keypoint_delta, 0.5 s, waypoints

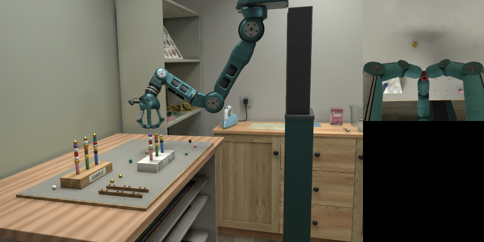R -148 282 1553, -1 100 1, 76 0 65, 10, tips 0 -12 135, 12 7 135, -12 7 135. Base. Camera 405, 0 16 99, 100 3 0

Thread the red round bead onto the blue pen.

R557446358508501506493501493t500504498i495496496m506496496 B500500500
